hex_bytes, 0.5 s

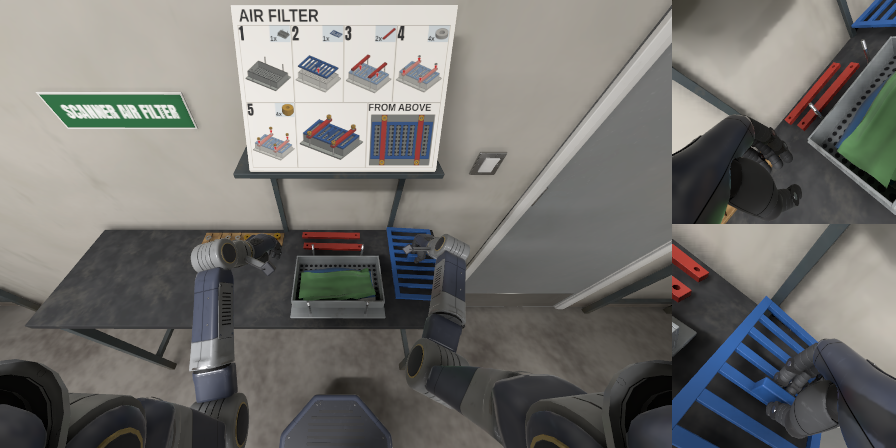R 292 724 475, 0 100 0, 1 0 100, 6, tips 18 33 125, 25 54 125, 5 55 125, -13 54 121, -28 52 109. L -193 617 388, 3 100 6, -35 7 -93, 26, tips 15 -27 124, 21 -67 125, 4 -68 125, -12 -68 122, -27 -70 109. Base. Head 0 49. Camera 789, 0 75 66, 100 0 0

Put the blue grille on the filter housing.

82571E55E800800800FFF7F38097EE800800800800800800800800800800800800800800800800800800BA2800800800800800800800800800800800800800800800800800800800800
